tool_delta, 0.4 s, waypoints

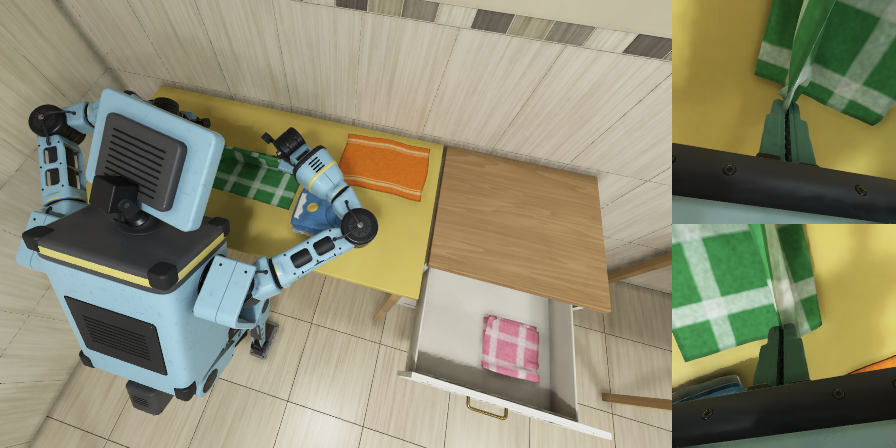R -161 858 641, -13 92 36, 30 -31 90, 2. L -499 858 741, 5 95 30, -16 31 -94, 2. Base. Camera 1787, 0 90 43, 100 1 0

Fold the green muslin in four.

R496452515506496500498 L494548516494501490498 B500500500
